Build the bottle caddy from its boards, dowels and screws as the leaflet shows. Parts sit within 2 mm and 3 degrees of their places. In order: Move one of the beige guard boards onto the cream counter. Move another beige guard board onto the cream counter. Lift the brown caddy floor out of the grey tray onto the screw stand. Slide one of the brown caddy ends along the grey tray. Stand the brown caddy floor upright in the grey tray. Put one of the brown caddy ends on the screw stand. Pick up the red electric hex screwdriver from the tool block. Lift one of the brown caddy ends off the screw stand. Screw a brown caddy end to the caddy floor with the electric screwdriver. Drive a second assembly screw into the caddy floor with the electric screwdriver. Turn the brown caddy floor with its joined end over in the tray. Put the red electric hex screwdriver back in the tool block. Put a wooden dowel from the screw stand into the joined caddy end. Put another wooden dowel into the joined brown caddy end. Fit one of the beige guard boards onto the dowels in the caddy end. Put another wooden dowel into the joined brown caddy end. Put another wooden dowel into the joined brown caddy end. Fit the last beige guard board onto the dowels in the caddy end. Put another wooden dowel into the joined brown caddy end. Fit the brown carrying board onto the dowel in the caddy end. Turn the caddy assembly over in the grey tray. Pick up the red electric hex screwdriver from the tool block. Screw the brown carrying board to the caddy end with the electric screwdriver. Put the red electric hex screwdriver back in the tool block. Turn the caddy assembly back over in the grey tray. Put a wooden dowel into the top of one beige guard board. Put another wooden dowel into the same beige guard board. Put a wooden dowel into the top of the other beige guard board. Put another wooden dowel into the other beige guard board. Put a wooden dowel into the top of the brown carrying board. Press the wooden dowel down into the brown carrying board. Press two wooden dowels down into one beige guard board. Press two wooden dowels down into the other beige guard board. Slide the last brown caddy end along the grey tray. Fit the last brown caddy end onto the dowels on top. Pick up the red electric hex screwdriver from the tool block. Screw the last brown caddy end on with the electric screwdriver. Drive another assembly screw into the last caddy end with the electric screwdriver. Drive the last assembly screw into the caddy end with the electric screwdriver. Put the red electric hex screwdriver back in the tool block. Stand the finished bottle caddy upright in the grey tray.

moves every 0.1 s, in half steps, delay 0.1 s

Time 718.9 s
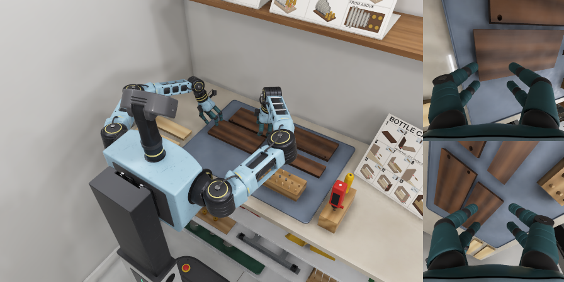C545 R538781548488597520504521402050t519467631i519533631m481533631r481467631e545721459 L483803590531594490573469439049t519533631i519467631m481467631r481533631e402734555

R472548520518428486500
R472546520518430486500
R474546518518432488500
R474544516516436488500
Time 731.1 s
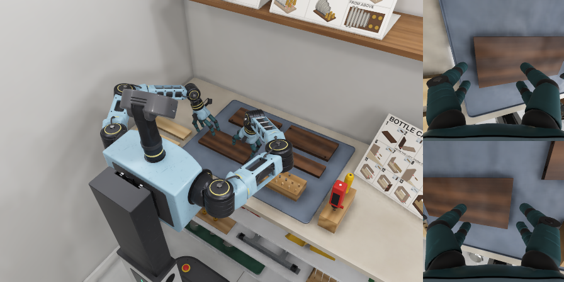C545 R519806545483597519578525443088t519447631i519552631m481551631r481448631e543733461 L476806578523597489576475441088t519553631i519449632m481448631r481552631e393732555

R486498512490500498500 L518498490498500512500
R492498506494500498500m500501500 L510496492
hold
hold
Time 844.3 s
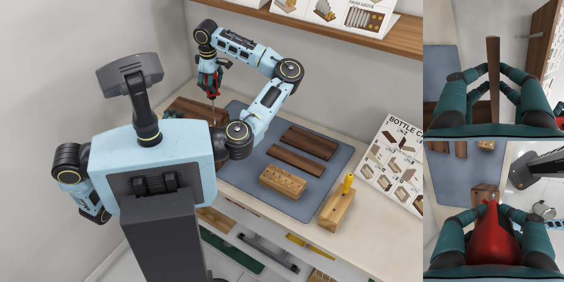C545 R488704526501600500454500411016t518484629i519516630m481518630r481482630e549672488 L448754546548496587500400495008t519512630i519488630m481489630r481514630e386753430

Ri504459471m503454461r503546460
Ri504459471m503454461r503546460
Ri504459471m503454461r503546460
R500496496i504459471m503454461r503546460
R508496492i504459471m503454461r503546460
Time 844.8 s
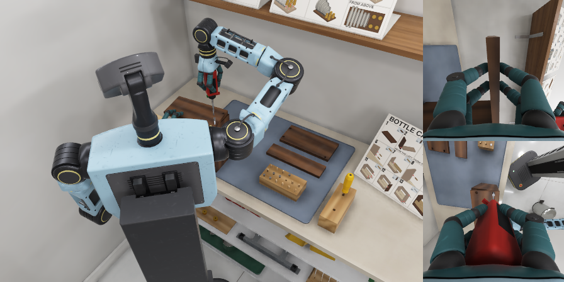C545 R488703526501600499454500411016t518484629i519516630m481518630r481482630e549672488 L448754546548496587500400496008t519512630i519488630m481489630r481514630e386753430

R518496488500504500500i504459471m503454461r503546460
R532516480500506500500i504459471m503454461r503546460
R546542474500510500500i504459471m503454461r503546460
R560570468500512500500i504459471m503454461r503546460e558530450
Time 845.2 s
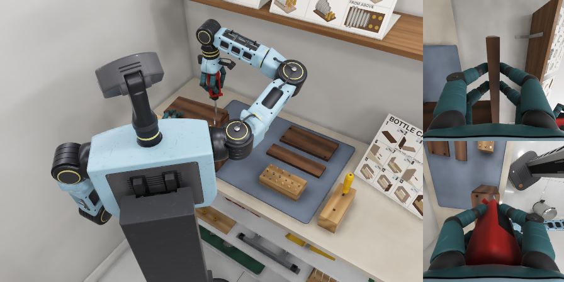C545 R491705525501600500452500412016t518484629i519516630m481518630r481482630e552672486 L448754546548496587500400496008t519512630i519488630m481489630r481514630e386753430

R572588463500516500500i504459471m503454461r503546460e562532438
R578598461500516498500i504459471m503454461r503546460
R580604457500516498500i504459471m503454461r503546460
R580606457500516500500i504459471m503454461r503546460
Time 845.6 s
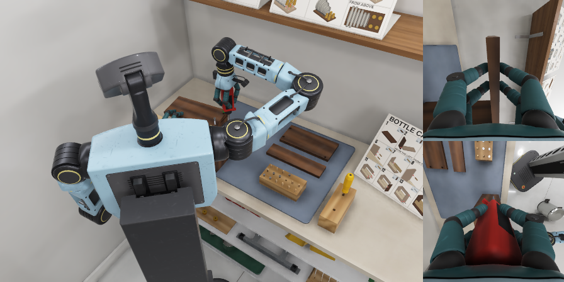C545 R504721519501600500444500417016t518484629i519516630m481518630r481482630e562678476 L448754546548496587500400496008t519512630i519488630m481489630r481514630e386753430

R582606457500518500500i504459471m503454461r503546460 Lm500540469
R582606457500518500500i504459471m503454461r503546460
R582604455500518498500i504459471m503454461r503546460
R580602457500518498500i504459471m503454461r503546460
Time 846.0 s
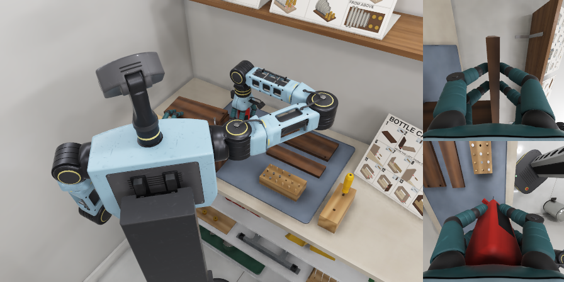C545 R518740513500600500436500423016t518484629i519516630m481518630r481482630e571684460 L448754546548496587500400496008t519512630i519488630m481489630r481514630e386753430

R578598459500516498500i504459471m503454461r503546460
R570590461500514500500i504459471m503454461r503546460
R562580466500512500500i504459471m503454461r503546460
R546570474500510500500i504459471m503454461r503546460
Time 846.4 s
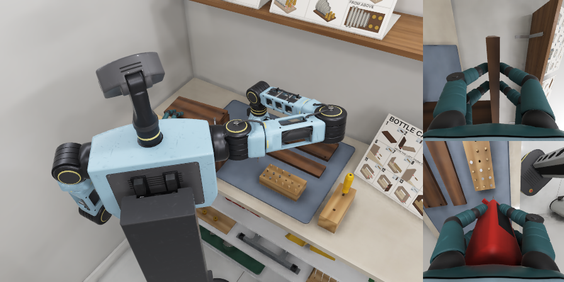C545 R532757506500600499429500430016t518484629i519516630m481518630r481482630e575686447 L448754546548496587500400496008t519512630i519488630m481489630r481514630e386753430

R530562482500508498500i504459471m503454461r503546460
R514550490i504459471m503454461r503546460
R504536494i504459471m503454461r503546460
R500522496i504459471m503454461r503546460
